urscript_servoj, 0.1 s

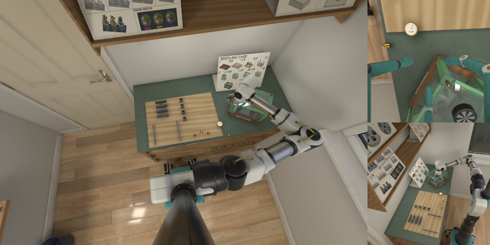R joints 59 81 -66 119 81 -87 69, 451 -455 198, 1 -2 -100, 85 -53 2, 66, tips 0 -40 199, 34 20 199, -34 20 199. Torso joints 502. Base. Camera 30 -21 1160, 36 -5 -93, -17 -99 -1
servoj([1.0287, 1.4107, -1.1462, 2.0701, 1.4187, -1.5188, 1.2027])
rq_move(158)
set_thumb([0.000, -0.040, 0.199])
set_index([0.034, 0.020, 0.199])
set_middle([-0.034, 0.020, 0.199])
set_torso([0.502])
set_base([0.000, 0.000, 0.0000])

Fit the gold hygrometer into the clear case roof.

servoj([0.9433, 1.4167, -1.1960, 2.2089, 1.3348, -1.4356, 1.3604])
set_index([0.034, 0.020, 0.200])
set_middle([-0.035, 0.020, 0.199])
